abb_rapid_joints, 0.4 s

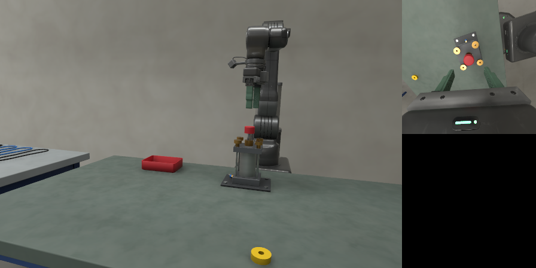R joints -4 7 91 0 82 106, 420 -39 286, 0 0 -100, -98 21 0, 71. Torso joints 446. Base. Camera 1301 32 300, -95 -28 -14, -28 96 3
MoveAbsJ [-4.3,7.3,90.7,-0.2,81.9,106.2], vmax, fine, tool0;
g_MoveTo 70.8;
Set_torso [445.7];
Set_base [0.0,0.0,0.0];

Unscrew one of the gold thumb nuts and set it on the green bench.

MoveAbsJ [-9.3,5.0,100.3,0.0,74.8,130.7], vmax, fine, tool0;
g_MoveTo 30.0;
Set_base [-0.2,-0.1,0.0];
